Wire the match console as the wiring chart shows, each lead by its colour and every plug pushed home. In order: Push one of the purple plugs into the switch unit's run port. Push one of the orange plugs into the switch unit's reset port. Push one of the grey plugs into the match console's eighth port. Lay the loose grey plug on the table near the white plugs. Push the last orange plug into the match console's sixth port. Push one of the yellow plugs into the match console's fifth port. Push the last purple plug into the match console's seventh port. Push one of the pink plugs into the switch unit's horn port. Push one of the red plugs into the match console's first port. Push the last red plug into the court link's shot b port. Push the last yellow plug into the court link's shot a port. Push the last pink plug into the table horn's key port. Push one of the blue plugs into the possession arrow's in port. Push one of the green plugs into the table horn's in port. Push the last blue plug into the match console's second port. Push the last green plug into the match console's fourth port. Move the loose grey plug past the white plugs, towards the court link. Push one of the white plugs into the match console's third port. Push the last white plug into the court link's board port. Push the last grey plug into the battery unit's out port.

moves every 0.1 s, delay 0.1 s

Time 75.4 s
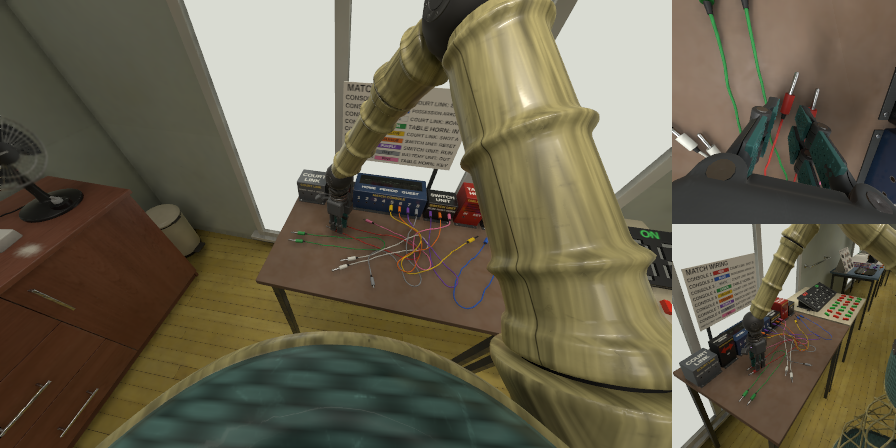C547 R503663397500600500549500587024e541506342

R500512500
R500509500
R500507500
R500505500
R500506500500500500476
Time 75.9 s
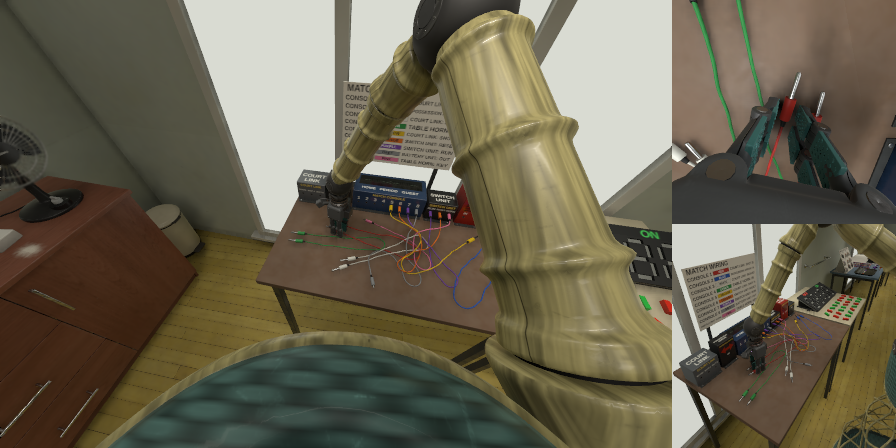C547 R503668398500600500550500587024e540509344

hold
hold
hold
R501505501
hold
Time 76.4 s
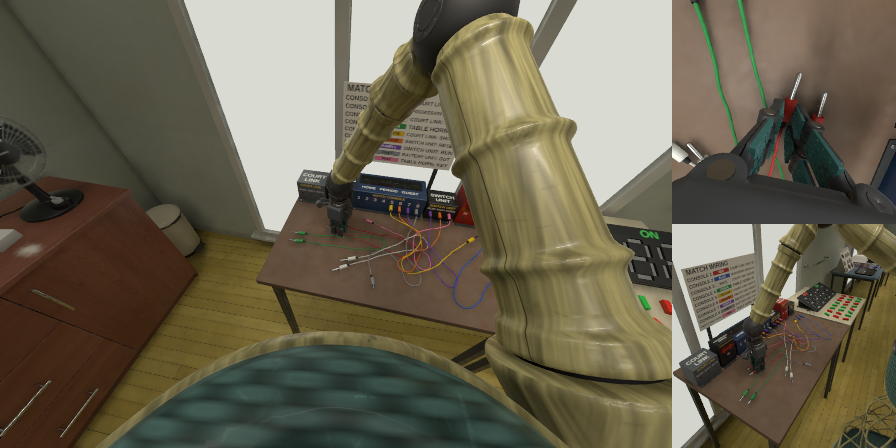C547 R503668397500600499550501587012e540510345

hold
hold
R501492501
R501479502501501500500
R504465503500508500500
R509459505500517500500
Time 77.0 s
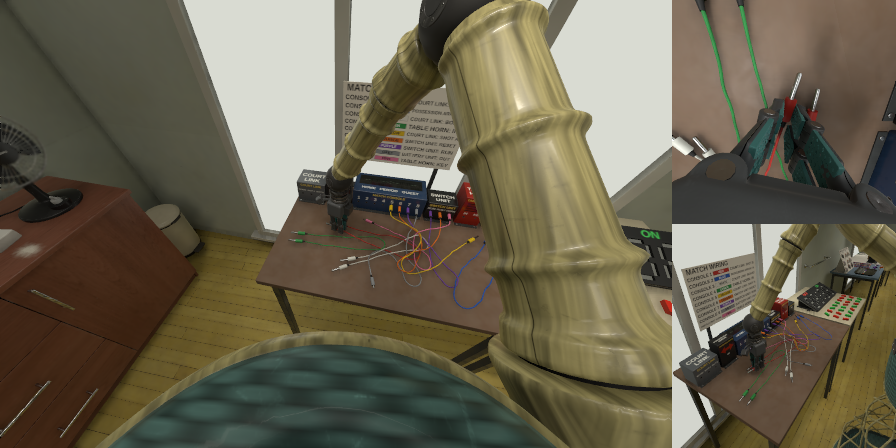C547 R504660398500600500554500584012e541503340

R514469509500527500500
R516483512500533500500
R517493514500536500500
R518496514500536499500
R518498513500536499500
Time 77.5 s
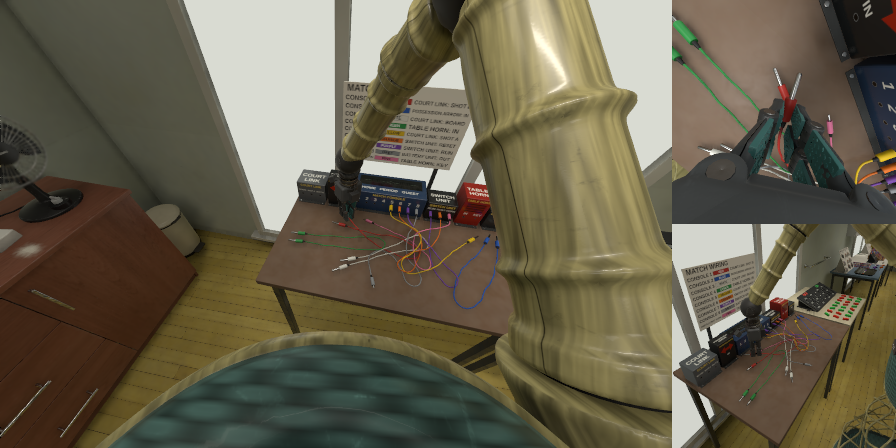C547 R513650404500600500592500538012e539497336

R518499513500536499500
R518502513500535500500
R517505514501531500500
R512512514501520499500
R506518512500510499500
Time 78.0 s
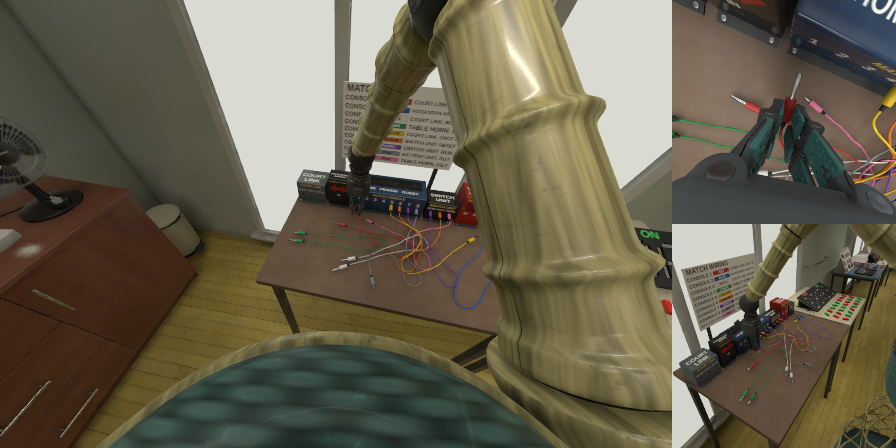C547 R522652412500600500598500481012e534501338

R502513507
R501504502
R500499499
hold
hold
